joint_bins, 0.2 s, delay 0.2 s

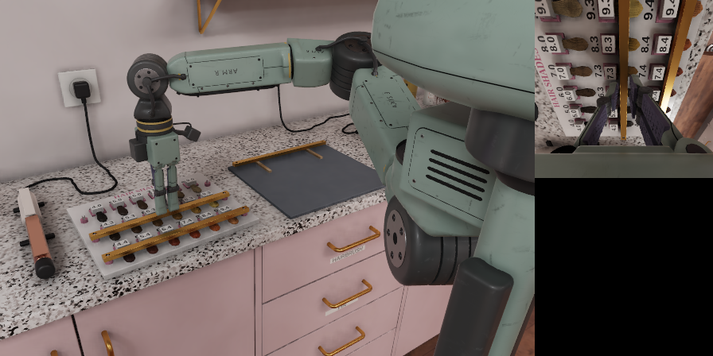R joints 33 111 -92 97 -69 86 153, 717 153 52, -1 0 -100, -100 0 1, 18. Torso joints 565. Base. Camera 0 416 476, 73 -52 -45, -58 -82 1

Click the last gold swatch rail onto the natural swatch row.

133 130 131 125 131 132 122 44 128 128 128 128
